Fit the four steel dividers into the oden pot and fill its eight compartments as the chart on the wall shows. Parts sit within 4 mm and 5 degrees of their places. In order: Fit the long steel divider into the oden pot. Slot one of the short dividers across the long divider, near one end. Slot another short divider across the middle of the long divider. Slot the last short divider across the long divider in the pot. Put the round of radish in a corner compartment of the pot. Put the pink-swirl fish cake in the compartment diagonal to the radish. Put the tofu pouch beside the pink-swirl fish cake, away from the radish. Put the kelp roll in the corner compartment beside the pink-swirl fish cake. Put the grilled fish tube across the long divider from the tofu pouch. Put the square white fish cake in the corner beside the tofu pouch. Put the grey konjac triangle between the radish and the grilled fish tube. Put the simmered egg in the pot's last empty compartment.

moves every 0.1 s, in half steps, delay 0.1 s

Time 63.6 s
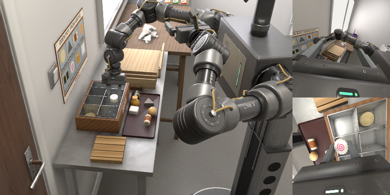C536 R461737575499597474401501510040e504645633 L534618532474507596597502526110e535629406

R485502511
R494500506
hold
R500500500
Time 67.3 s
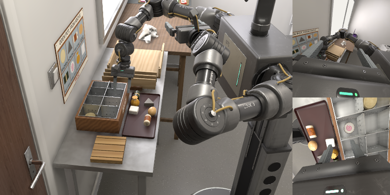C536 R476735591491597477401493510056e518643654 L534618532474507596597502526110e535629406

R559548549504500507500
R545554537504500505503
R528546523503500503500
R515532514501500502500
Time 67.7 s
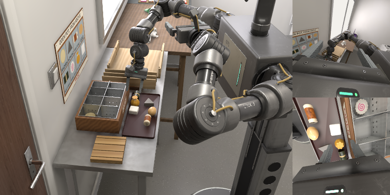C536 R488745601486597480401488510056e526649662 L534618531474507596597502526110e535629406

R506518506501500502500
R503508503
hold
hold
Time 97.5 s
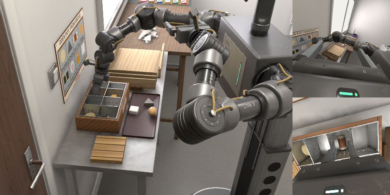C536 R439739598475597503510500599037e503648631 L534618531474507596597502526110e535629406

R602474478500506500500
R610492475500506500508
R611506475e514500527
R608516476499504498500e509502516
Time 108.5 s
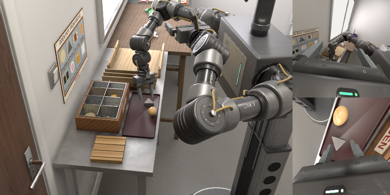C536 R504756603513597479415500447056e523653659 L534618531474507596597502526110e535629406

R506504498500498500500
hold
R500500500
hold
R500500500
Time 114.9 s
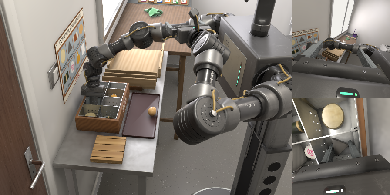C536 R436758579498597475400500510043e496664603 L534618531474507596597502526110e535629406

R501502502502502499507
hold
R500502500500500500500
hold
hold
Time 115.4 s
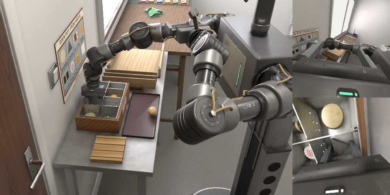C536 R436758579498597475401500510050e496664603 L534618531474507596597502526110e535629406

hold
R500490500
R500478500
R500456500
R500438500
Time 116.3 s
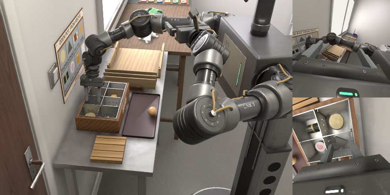C536 R437740579497597476401500512050e497649614 L534618531474507596597502526110e535629406

R551476503500538500500
R553482503500540500506
R557492502500538500500
R561498500499538498503
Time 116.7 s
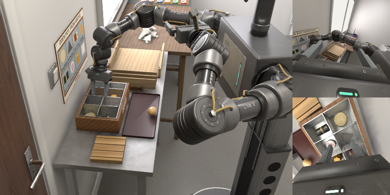C536 R448735580491597478408500539056e503648631 L534618532474507596597502526110e535629406

R561500500499538498500
R559500503500538500504
R559502503500540500500
R559504503499540498503
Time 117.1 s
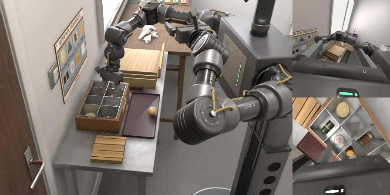C536 R460735580484597481423500563063e508650640 L534618531474507596597502526110e535629406

R559506503499538498500
R559510503499538498500
R559514501500538500500
R557516503502538499500
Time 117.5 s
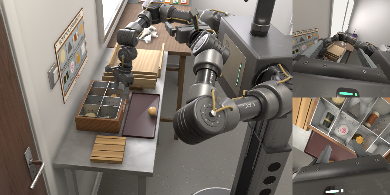C536 R473736581480597486444500583066e510652644 L534618531474507596597502526110e535629406

R557520503499540498500
R555524502499540498500
R556526504500538500500
R555526502502538499500e485502479
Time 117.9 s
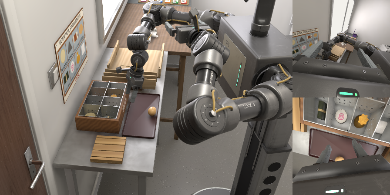C536 R485741582477597493470500595066e510656643 L534618531474507596597502526110e535629406

R555524502502538499500e479492473
R555524502500538500500e479492467
R557526503499540498500e478494463
R556524504499540498500e475492453
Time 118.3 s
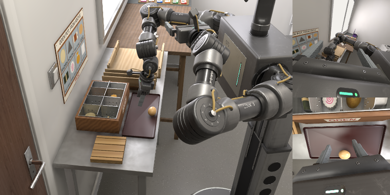C536 R499747583476597501502500600066e506654637 L534618531474507596597502526110e535629406

R551522503500536500500e472492450
R547522503502532499500
R534514502502524499500
R521510502500514500500
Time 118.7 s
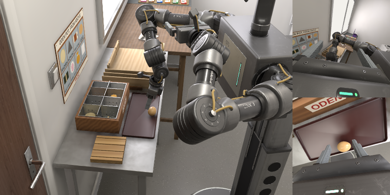C536 R508751583477597506523499597066e501655627 L534618531474507596597502526110e535629406

R511506501499508498500
R507504502
hold
hold
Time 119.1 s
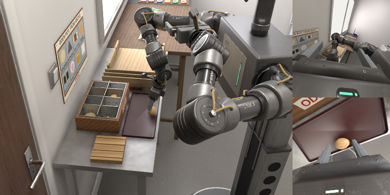C536 R510752584478597507528499596066e501656626 L534618532474507596597502526110e535629406

hold
hold
hold
R501510498501496502500
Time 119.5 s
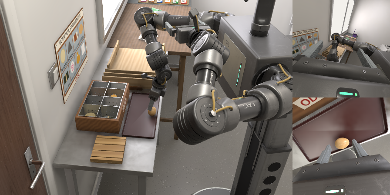C536 R510752583478597507528499596066e501656626 L534618531474507596597502526110e535629406

R503524497501494502500
R502540499500496500500
R500548500500498500497
R500540500500500500496
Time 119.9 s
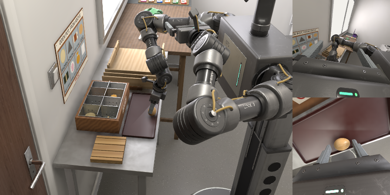C536 R510759583477597507525499597066e502662627 L534618531474507596597502526110e535629406

R502528499
R500514500498500501497
R500506500
R502502499500500500497
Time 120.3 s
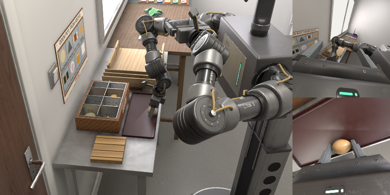C536 R510764583477597506525500597056e503666628 L534618531474507596597502526110e535629406

hold
R500500500500500500497
hold
hold
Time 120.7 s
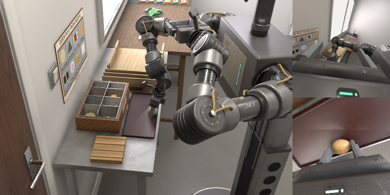C536 R510764583477597506525499597053e503666627 L534618531474507596597502526110e535629406

hold
hold
R500500500500500500497
R500500500500500500496
R500498500500500500509
hold
R500500500500500500497
R500500500500500500509
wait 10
R502482499
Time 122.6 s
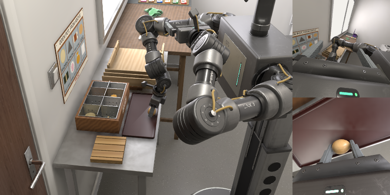C536 R510764583477597506525499597053e503666627 L534618531474507596597502526110e535629406

R498464501500498500500
R485454507500488500500
R469450514500476500500e513450542
R456456520500468500500
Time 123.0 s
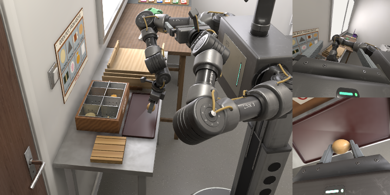C536 R507755584477597504517500599053e504658632 L534618531474507596597502526110e535629406

R451464523500464500500
R447466524500462500500
R447466524500460500500
R447466524500460500500
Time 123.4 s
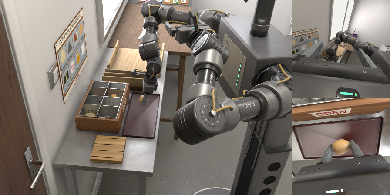C536 R496747589477597498489499599053e511651645 L534618532474507596597502526110e535629406

R449468524498462501500
R448466522498462501500
R449468524501460502500
R449470524501460502500e514478519
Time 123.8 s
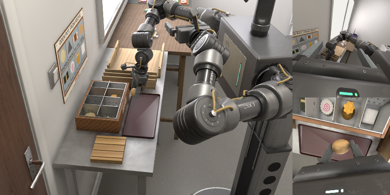C536 R485740595478597491461500592053e518647653 L534618532474507596597502526110e535629406

R449472524500462500500e512474513
R447476524500462500500e506482505
R445482527500460500500
R445488527500460500500
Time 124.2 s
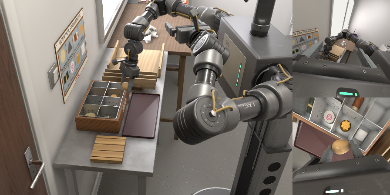C536 R473735600482597485436500577053e519643655 L534618531474507596597502526110e536629406

R444494528501460502500
R444500528501462502500
R442502528500462500500
R442504528500460500500
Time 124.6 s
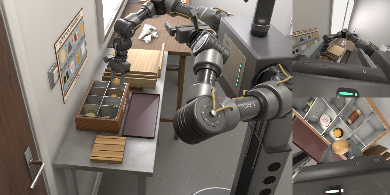C536 R461735606487597480417501556053e516642652 L534618532474507596597502526110e536629406

R442504528502460501500
R444504529502462501500
R444504528500462500500
R447504526500464500500
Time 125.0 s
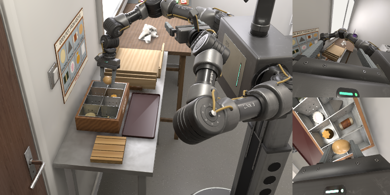C536 R449736612494597477404501529053e509643642 L534618532474507596597502526110e535629406

R453502525501470502500
R466502519501478502500
R478500511501484502500
R489500505
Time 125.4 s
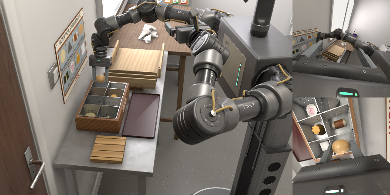C536 R441737616497597476401500512053e503645632 L534618531474507596597502526110e535629406

R495498504502498499500
hold
R500500500500498500500
hold
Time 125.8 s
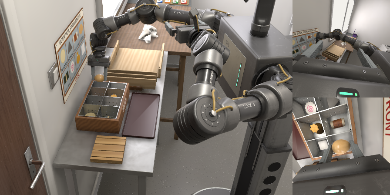C536 R440736616498597476401500510053e502645630 L534618531474507596597502526110e535629406

hold
hold
R502510499
R502526499
R500552500
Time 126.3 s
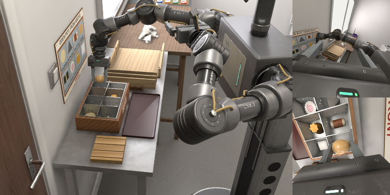C536 R440739616498597476400500510053e502647630 L534618531474507596597502526110e536629406

R500572500
R500572500
R500560500
R500540500
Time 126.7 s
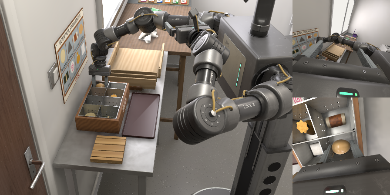C536 R440755616498597476400501510053e501658625 L534618532474507596597502526110e536629406

R501526502
R500512500500498500500
R502506499
hold
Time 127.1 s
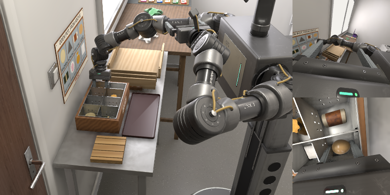C536 R440757616498597476400500509053e501661623 L534618531474507596597502526110e535629406

hold
R500502500500500500510
R500502500500500500505
hold
hold
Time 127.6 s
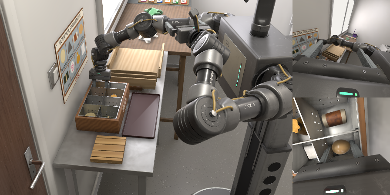C536 R441757616498597476400500509059e501661624 L534618531474507596597502526110e535629406

hold
hold
hold
hold
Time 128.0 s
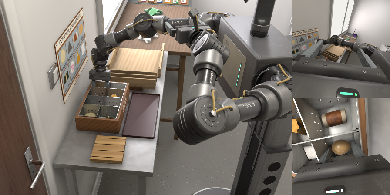C536 R440758616498597476400500509057e501661624 L534618531474507596597502526110e536629406

hold
hold
R500490500
R500478500
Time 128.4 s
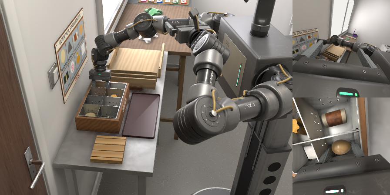C536 R440757616498597476400500509058e501660624 L534618531474507596597502526110e536629406

R500458500
R500440500
R500424500
R502418501500502500500
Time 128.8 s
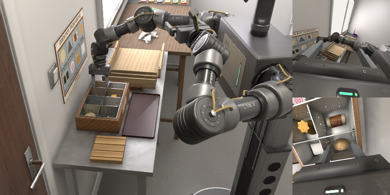C536 R440745616498597476400500509058e502651628 L534618531474507596597502526110e535629406

R514416512498514501500
R528418525494528502512
R542428535492534502500
R549440544493536504522
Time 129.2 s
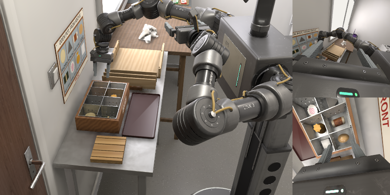C536 R445728621492596474403499526069e511639644 L534618531474507596597502526110e535629406

R554450546493536504500
R553454544492534502507
R546458540492530502500
R540466534494524502503
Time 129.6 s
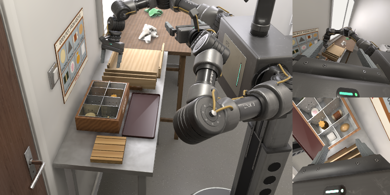C536 R456718631482595473413498549087e528636662 L534618532474507596597502526110e535629406

R528476525496518501500
R517484514498510501500
R509492508500506500500
hold
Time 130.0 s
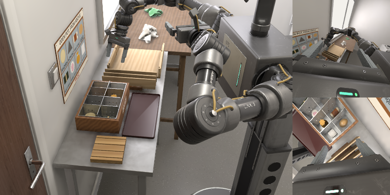C536 R461714635479594473418498558090e535636668 L534618532474507596597502526110e535629406

hold
hold
hold
hold
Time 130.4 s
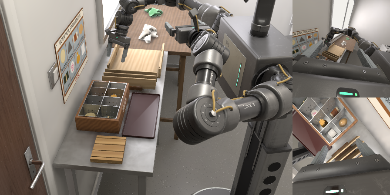C536 R461714635479594473418498558090e535636668 L534618531474507596597502526110e535629406

hold
hold
hold
hold
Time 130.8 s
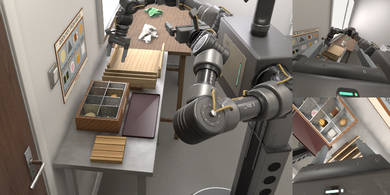C536 R461714635479594473418498558090e535636668 L534618531474507596597502526110e535629406

hold
hold
hold
hold
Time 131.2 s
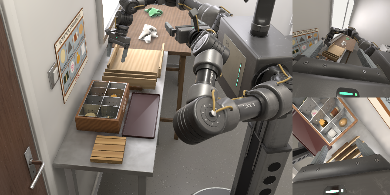C536 R461714635479594473418498558090e535636668 L534618531474507596597502526110e535629406

done
